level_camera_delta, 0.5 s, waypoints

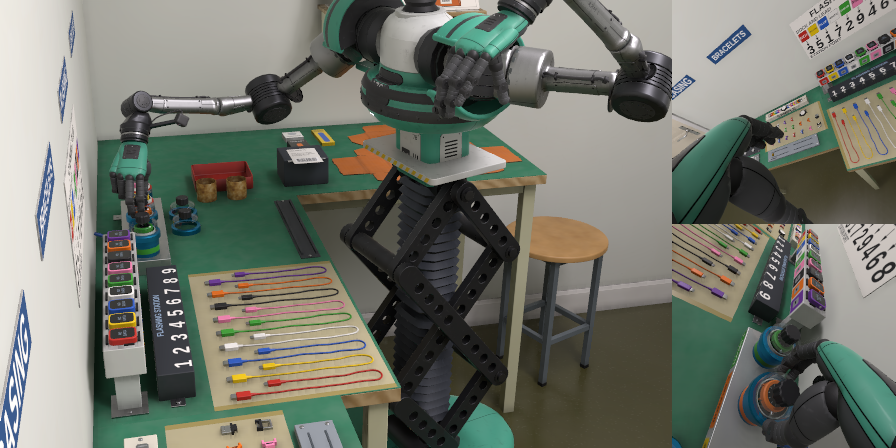R -422 730 1795, 0 100 1, -1 1 -100, 55, tips 15 12 124, 24 82 125, 6 81 125, -10 40 66, -21 39 60. L 205 356 1292, 0 100 0, 88 0 48, 96, tips 15 12 123, 21 -106 124, 4 -106 125, -13 -107 122, -28 -104 102. Base. Camera 1634, 0 39 92, 100 0 0

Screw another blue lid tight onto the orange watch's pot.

R501501499500623501482t503532494i498483498m500484497r500500495l501501495 L500500501 B500500500
